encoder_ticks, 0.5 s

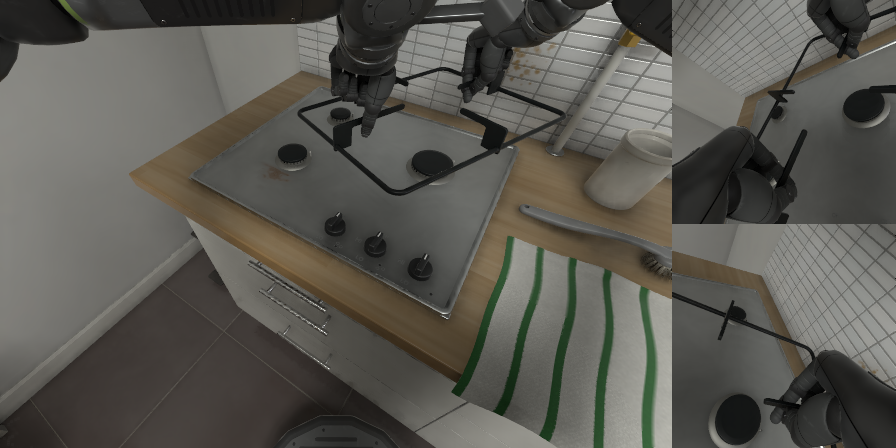R joints 111 45 -87 83 85 -70 30, 608 -223 365, 1 6 -100, 98 21 2, 0, tips 10 52 118, 19 39 119, 6 45 63, -10 43 56, -22 42 51. L joints 126 10 -98 91 84 -83 78, 496 -43 376, 1 7 -100, -100 5 -1, 0, tips 16 -43 123, 17 -51 125, 6 -45 63, -10 -43 56, -22 -41 51. Torso joints 246. Base. Head 0 45. Camera 115 -2 611, 65 0 -76, 0 -100 0
3309,2561,1061,2996,3010,1248,2385,0,10,52,118,19,39,119,6,45,63,-10,43,56,-22,42,51,3487,2161,937,3089,3001,1107,2933,0,16,-43,123,17,-51,125,6,-45,63,-10,-43,56,-22,-41,51,246,0,0,2048,2050,2560

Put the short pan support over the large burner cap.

3161,2473,1121,2690,3183,1348,1903,0,29,83,95,24,19,105,6,45,63,-10,43,56,-21,42,51,3343,1943,938,2878,2877,969,3117,0,22,-82,98,27,-9,96,6,-45,63,-10,-44,55,-21,-41,52,247,0,0,2048,2050,2560
